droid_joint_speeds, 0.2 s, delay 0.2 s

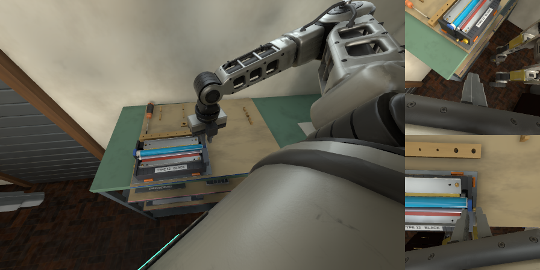R joints 104 62 -122 131 82 -71 84, 321 -233 107, 1 0 -100, -27 -96 0, 15. L joints 117 69 -124 119 -58 56 118, 369 186 197, -2 -55 -84, -99 12 -6, 0. Torso joints 471. Base. Head -38 51. Camera 100 -46 498, 50 -38 -78, -61 -79 0

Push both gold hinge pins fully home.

[-0.01, 0.10, -0.11, 0.12, -0.14, 0.00, -1.33, 1.00, -0.27, -1.37, -0.05, -0.64, -0.40, 0.00, 0.34, 1.00, 0.011, 0.000, 0.000, 0.00, 0.00, 0.00]
